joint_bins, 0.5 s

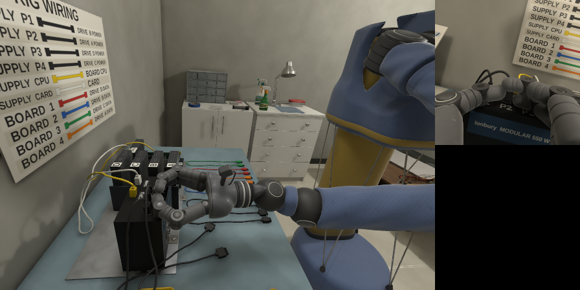R joints 67 0 116 107 -34 -18 23, 453 -995 965, 11 -99 8, -98 -10 17, 2, tips 0 -14 159, 15 1 156, -15 19 164. Torso joints 684. Base. Camera 787 -902 1231, -91 9 -41, 7 100 7

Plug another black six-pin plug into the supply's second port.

136 115 128 150 127 121 131 55 128 119 128 128 146 130 128 133 125 128 128 128 128
